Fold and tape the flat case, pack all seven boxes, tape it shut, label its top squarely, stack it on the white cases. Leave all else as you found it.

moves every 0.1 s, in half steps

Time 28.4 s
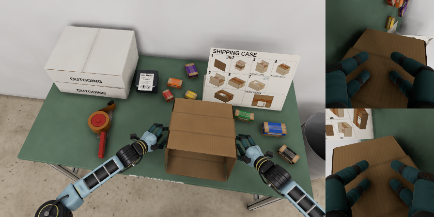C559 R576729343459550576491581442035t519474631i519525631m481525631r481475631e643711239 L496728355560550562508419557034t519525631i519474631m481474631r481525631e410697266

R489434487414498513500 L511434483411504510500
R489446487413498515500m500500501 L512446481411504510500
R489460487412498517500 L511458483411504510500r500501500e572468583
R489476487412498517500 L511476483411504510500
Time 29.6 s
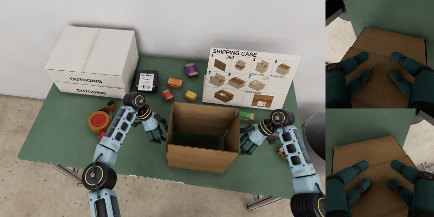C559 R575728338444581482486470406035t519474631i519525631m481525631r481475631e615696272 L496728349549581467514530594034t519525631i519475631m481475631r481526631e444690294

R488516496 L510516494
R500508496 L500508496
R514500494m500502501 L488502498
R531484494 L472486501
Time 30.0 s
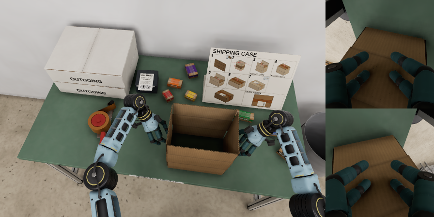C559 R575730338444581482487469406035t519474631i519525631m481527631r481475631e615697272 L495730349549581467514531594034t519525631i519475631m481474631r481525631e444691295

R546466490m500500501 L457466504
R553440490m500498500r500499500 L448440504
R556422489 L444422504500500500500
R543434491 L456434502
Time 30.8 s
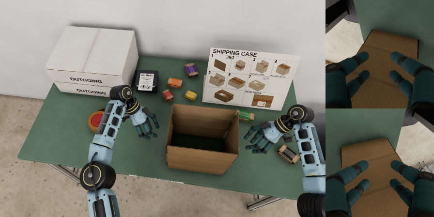C559 R586718336443580482486469406035t519474631i519525631m481526631r481474631e618690271 L485718351549581467514531594034t519525631i519475631m481474632r481525631e444685294

R500498496
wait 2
R500498496
R501498494
L501498494
hold
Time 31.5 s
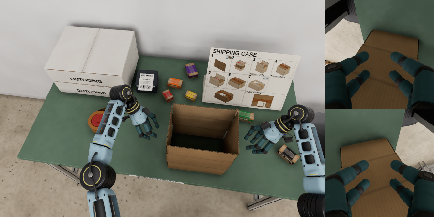C559 R587718336444580482486469406035t519474631i519525631m481526631r481474631e618690271 L485718351549581467514531594034t519525631i519475631m481474632r481525631e444685294

hold
hold
hold
R491464500524500492500t500489500i500511500m500511499r500489500 L512466495525500500500t500510500i500490500m500490500r500510500
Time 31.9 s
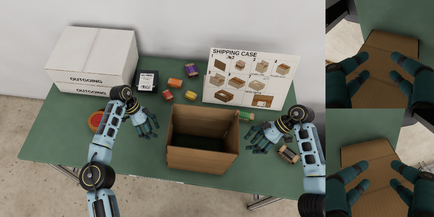C559 R587717336444581482486470406035t519474631i519526631m481526631r481474631e618690271 L485717351549581467514530594035t519525631i519474631m481474632r481525631e443685294

R479430500548498487500i500512500 L524430492550500499500t500512500i500488500m500489500r500512500
R471400498567498481500t500490500i500510500m500510500r500490500 L532402487568500500500
R466396496568498477500t500496500 L536394483572500500500
R462422498552498482500m500502500 L541420486554500501500i500498500
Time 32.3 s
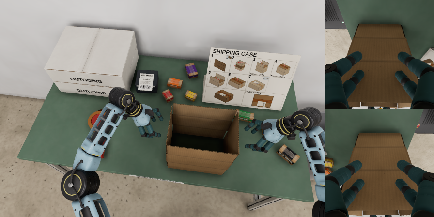C559 R582703337454588511486504401057t519463631i519536631m481537631r481464631e627688265 L490703350548588497514496599057t519537631i519463631m481464632r481536631e432682288

R457454504 L546452490534500500500
R451480508513500498500 L553478494
R443492509504500500500 L558490492
R435498507 L566498487
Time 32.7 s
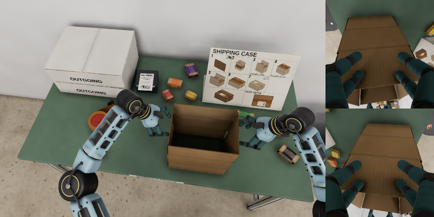C559 R574700339456588518486513402057t519463631i519537631m481537631r481463631e626686265 L498699349548588506513486598058t519537631i519463631m481463632r481537631e431680287

R429506506 L571506485
R427520505 L574520485m500500499e529498518
R429532506 L572532488
R438540506 L562540490
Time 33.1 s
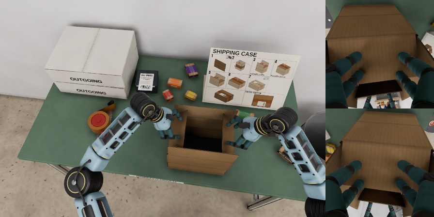C559 R563702340456588518487514402057t519463631i519537631m481537631r481463631e621687269 L509702347548588506514486598058t519537631i519463631m481463631r481537631e435680290

R448542504 L552542491
R460540504m500500501 L538540493
R470536502 L529534493m500500501
R477534501 L525534495
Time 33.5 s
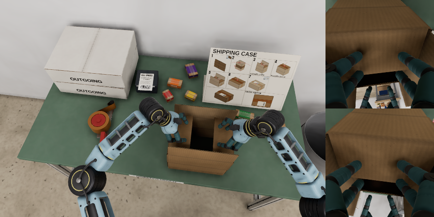C559 R557708340456588518487513402056t519463631i519535630m481537631r481463631e619689271 L515708346548588506514486598056t519537631i519465631m481463631r481537631e437681291

R480540503 L522540496
R485546503i500502501 L519546499i500498501
R487548502i500503501 L514548499i500497501
R491540500 L508540497
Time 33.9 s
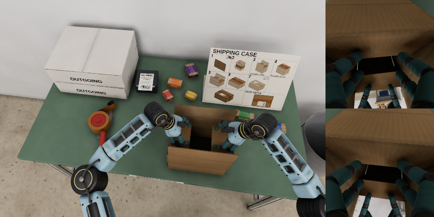C559 R555714341456588518487513402057t519463631i519536631m481537632r481463631e618692271 L518714346548588505514486598057t519537631i519464631m481463631r481537631e438684292

R496528500i500503501 L504528497
Ri500503501
Li500497500
L498504499500500500500
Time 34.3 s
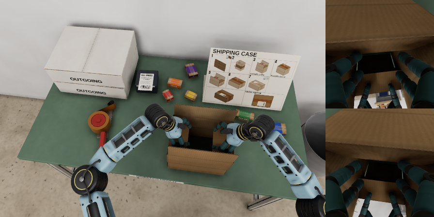C559 R554717341456588518486513402058t519463631i519537631m481537632r481463631e618693271 L519717346548588506514486598057t519537631i519463631m481463631r481537631e438685292

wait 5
Li500497501
hold
hold
hold
hold
Ri500501500 Li500497500
R504496497 L498496499
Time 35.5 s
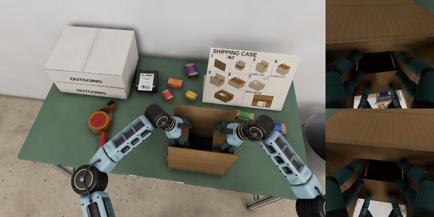C559 R554717341456588518486513402058t519463631i519538631m481537632r481463631e618693271 L519717346548588505514487598058t519537631i519463632m481463631r481537631e438685292

R505486498 L496486500
R513462498 L488462501
R521436495 L479436500
R526412493 L475412500i500499500
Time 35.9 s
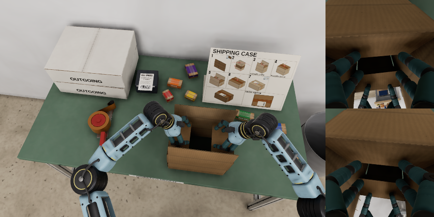C559 R555712341456588518486513402059t519463631i519538631m481537632r481463631e618691271 L517712346548588505513487598060t519537631i519461631m481463631r481537631e438683291

R526396493i500500499 L477396501i500500499
R516378495i500499500 L484378501i500501499
R509372496 L492372498i500502500
R503404495 L497404496i500502500
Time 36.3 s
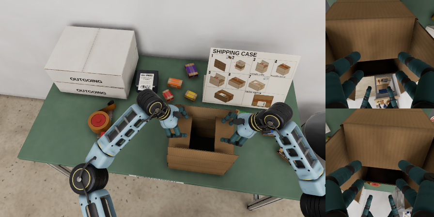C559 R559694341456588518486513402058t519463631i519537631m481537632r481463631e616682272 L514694347548588505514487598059t519537631i519461631m481463631r481537631e440676292

R500444496 L500444496
hold
hold
hold
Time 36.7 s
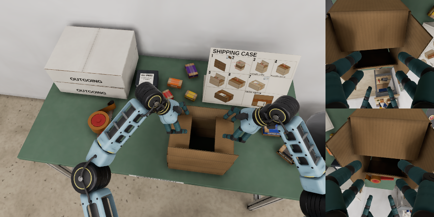C559 R559687341456588518486513402058t519463631i519537631m481537632r481463631e614678272 L514687347548588505514487598058t519537631i519463631m481463631r481537631e442673292

hold
R481466467500498500500t500505500i500495500m500495499r500505500 L499476488512524511500t500512500i500488500m500488500r500512500
R460438438497496501500 L500456479523550521500t500524500i500477500m500476500r500524500
R439438402495496502500t500505500i500495500r500505500 L498448461530570529500t500526500i500473500m500472500r500527500
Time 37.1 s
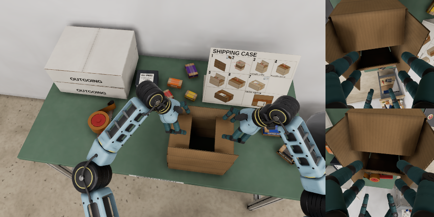C559 R556683337456588518487513402052t519466631i519534631m481534631r481466631e614676272 L514684346545589505525482595078t519548632i519454632m481454632r481546632e444671292

R424458378493496501500t500505500i500495500m500495500r500505500 L498454444530578534500
R415480365493496501500t500505500i500495500m500495500r500505500 L497466433527580535500t500508499
R409494359493494501500t500505500i500495500m500495500r500505500 L496478426522582534500e512466490
R407498358490494502500t500505500i500495500m500495500r500505500 L495488423519584533500e500454479
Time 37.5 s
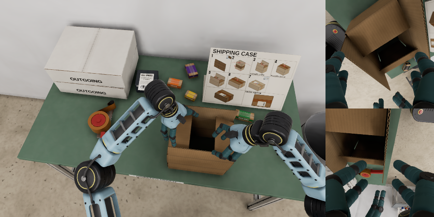C559 R543678317455588514489511401041t519472631i519529631m481529631r481471631e615675271 L513678336529596504566477571112t519565631i519434631m481434631r481565631e447665291

R408500357490494502500t500505500i500494500m500495500r500505500 L494496422516586533500r500501500e494446472
R409500355490494502500t500505500i500494500m500495500r500505500 L494504422513588532500e494446469
R409502355490494502500t500505500i500494500m500495500r500505500 L494510422508586531500e496446469
R408502357492492503500t500505500i500494500m500496500r500505500 L494522434503582529500e500458475
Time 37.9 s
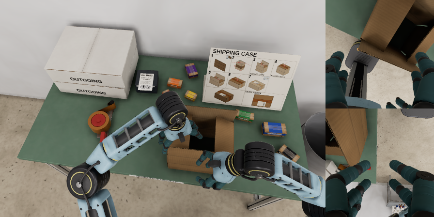C559 R528678295454588510491506401029t519478631i519523631m481524631r481477631e612674272 L512679324512599502595488529112t519566631i519434631m481434631r481566631e446656286

R408504357492492503500t500505500i500494500m500496500r500505500 L496528448499572527500e504472484
R412520363492494503500t500505500i500494500m500496500r500505500 L497524467500550518500e506484492
R421534375490494502500t500505500i500494500m500496500r500505500 L499514481499528511500
R446532410t500505500i500494500m500496500r500505500
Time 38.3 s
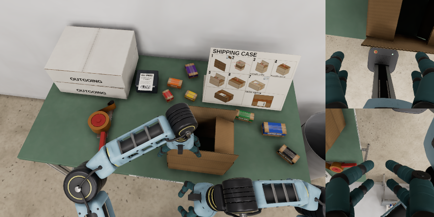C559 R514680273454588505494503400016t519484631i519516631m481519631r481482631e605670274 L511682317501600500600499497112t519566631i519434631m481434631r481566631e446653284

R471520448t500505500i500494500m500496500r500505500
Rt500505500i500494500m500496500r500505500
R497504492t500505500i500494500m500496500r500505500
Rt500505500i500494500m500496500r500505500
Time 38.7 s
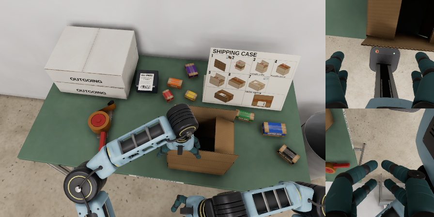C559 R510683267453588503496501400003t519490631i519510631m481515631r481488631e602670274 L511683317500600500600500495112t519566631i519434631m481434631r481566631e447652284

Rt500505500i500495500m500496500r500505500
Rt500504500m500496500r500505500
Rm500501500r500505500
R500500500t500503499i500495498m500498500r500502499
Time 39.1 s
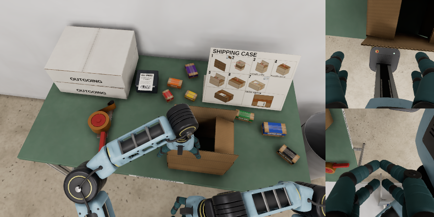C559 R510683267453588502496500400000t519494632i519507632m481511631r481493631e602670275 L511683317500600500600500495112t519566631i519434631m481434631r481566631e447652284

Rt500505498i500492497m500495499r500504498
hold
Ri500492497
Rt500505498m500497499
hold
Rt500504498i500493497r500503499
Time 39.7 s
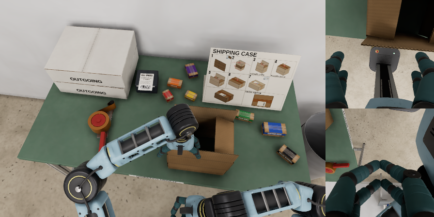C559 R510683267453588502496500400000t519494632i519506632m481509631r481495630e602670275 L511683317500600500600500496112t519566631i519434631m481434631r481566631e447653284

B503499499
Ri500494497 B512497496
B523495493
B534493489
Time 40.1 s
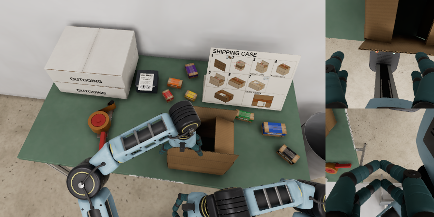C559 R512683271453588503495501400000t519494631i519506632m481509631r481495630e605670279 L514682321500600500600500494112t519566631i519434631m481434631r481566631e450653290

Rt500503498 B543490487
B548489485
Ri500495497 B548489484
B546489485
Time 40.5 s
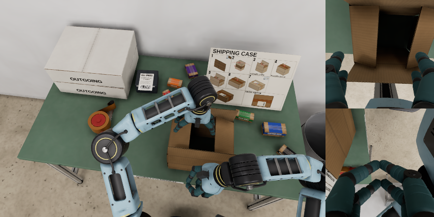C559 R524683292453588505490500400000t519494631i519506632m481509631r481495630e616670294 L528683342500600500599500490112t519566631i519434631m481434631r481566631e461653312

B541490487
B532493490
Rt500503499 B521496493
B510498497
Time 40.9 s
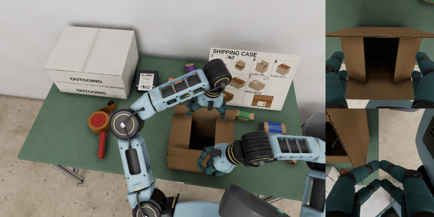C559 R532683306453588506487500401000t519494631i519506631m481509631r481495630e624670305 L538683356500600500599500487112t519566631i519434631m481434631r481566631e470652327

Rt500502499
hold
Ri500496498
hold
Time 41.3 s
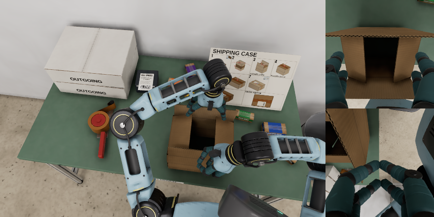C559 R532683305454588507487501401000t519493631i519506631m481509631r481495630e625670305 L537682355500600500599500487112t519566631i519434631m481434631r481566631e471652328

hold
hold
L500498496
hold
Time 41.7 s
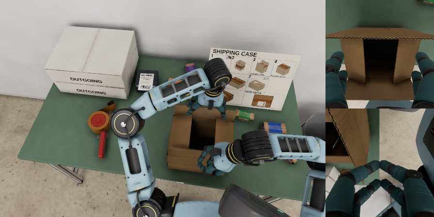C559 R532683306454588506487500401000t519494631i519506631m481509631r481495630e625670305 L538683355500600500599500487112t519566631i519434631m481434631r481566631e471653328

hold
hold
R505498496 L506538497
R508498493t500502499 L510578494
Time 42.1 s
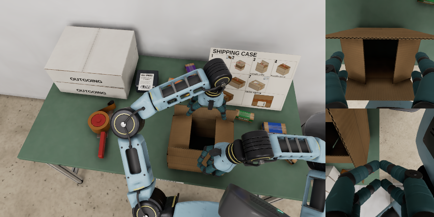C559 R532683306454588506487500401000t519494631i519506631m481509631r481495630e625670305 L538684355500600500599500487112t519566631i519434631m481434631r481566631e471653328

L510614494
R505504496 L505624496
R504522497 L502614496
R501544498 L500594496e485530510
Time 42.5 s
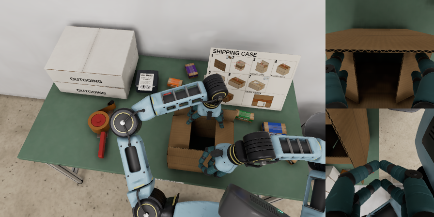C559 R533684305454588506487500401000t519493631i519506631m481509631r481495630e626671305 L539703355500600500599500487112t519566631i519434631m481434631r481566631e468660332

R501562498 L500570496
R503568499 L500552496
R504548514 L501534498
R506520528
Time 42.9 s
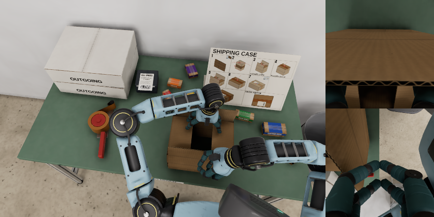C559 R533694306454588506487500401000t519493631i519506631m481509631r481495630e628676305 L539712355500600500599500487112t519566631i519434631m481434631r481566631e466663332

R507500542497502501500i500497498 Lm500501499
R507494551495502502500
R509496557490500502500
R509500559490500502500t500501499
